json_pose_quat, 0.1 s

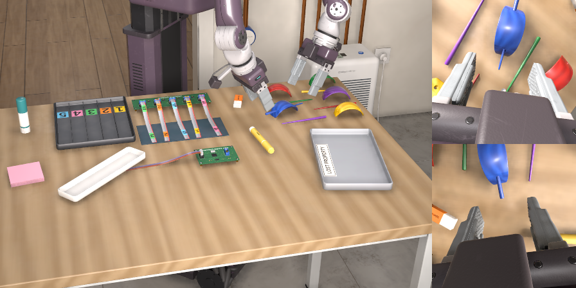R 366 -289 66, 21 40 -89, 87 -49 -2, 59. L 431 -156 68, -22 -42 -88, -92 39 5, 70. Camera 1037 -1776 879, -41 76 -50, 88 48 1
{"right": {"position": [0.366, -0.289, 0.066], "rotation": [0.126, -0.841, -0.487, -0.198], "gripper": 0.059}, "left": {"position": [0.431, -0.156, 0.068], "rotation": [0.215, 0.541, -0.805, 0.116], "gripper": 0.070}}

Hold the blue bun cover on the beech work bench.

{"right": {"position": [0.367, -0.283, 0.063], "rotation": [0.127, -0.833, -0.498, -0.205]}, "left": {"position": [0.432, -0.162, 0.062], "rotation": [0.218, 0.506, -0.823, 0.133], "gripper": 0.067}}
